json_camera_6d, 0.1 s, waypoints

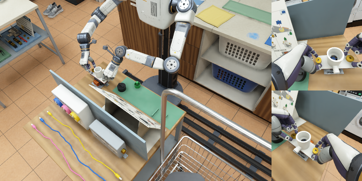R -298 -143 1487, 44 68 59, -45 74 -51, 18, tips 15 24 124, 16 69 126, 6 44 72, -10 40 63, -21 39 57. L -202 -86 1428, -31 43 85, 39 -75 53, 17, tips 15 -25 124, 15 -70 125, 7 -44 70, -10 -42 61, -22 -41 55. Base. Camera 1146, -8 -60 -79
{"right": {"position": [-0.298, -0.143, 1.487], "rotation": [0.777, 0.035, -0.629, -0.446, 0.736, -0.510], "gripper": 0.018, "thumb": [0.015, 0.024, 0.124], "index": [0.016, 0.069, 0.126], "middle": [0.006, 0.044, 0.072], "ring": [-0.010, 0.040, 0.063], "little": [-0.021, 0.039, 0.057]}, "left": {"position": [-0.202, -0.086, 1.428], "rotation": [-0.867, -0.494, -0.067, 0.389, -0.754, 0.530], "gripper": 0.017, "thumb": [0.015, -0.025, 0.124], "index": [0.015, -0.070, 0.125], "middle": [0.007, -0.044, 0.070], "ring": [-0.010, -0.042, 0.061], "little": [-0.022, -0.041, 0.055]}, "base": [0.000, 0.000, 0.000]}

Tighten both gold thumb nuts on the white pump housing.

{"right": {"position": [-0.299, -0.142, 1.486], "rotation": [0.863, -0.404, -0.303, 0.151, 0.779, -0.608], "gripper": 0.017, "thumb": [0.015, 0.024, 0.124], "index": [0.015, 0.069, 0.126], "middle": [0.007, 0.043, 0.074], "ring": [-0.010, 0.040, 0.065], "little": [-0.021, 0.039, 0.059]}, "left": {"position": [-0.202, -0.087, 1.430], "rotation": [-0.918, -0.051, -0.394, -0.218, -0.765, 0.606], "gripper": 0.018, "thumb": [0.015, -0.024, 0.125], "index": [0.015, -0.070, 0.125], "middle": [0.006, -0.044, 0.072], "ring": [-0.010, -0.042, 0.064], "little": [-0.021, -0.039, 0.057]}, "base": [0.000, 0.000, 0.000]}
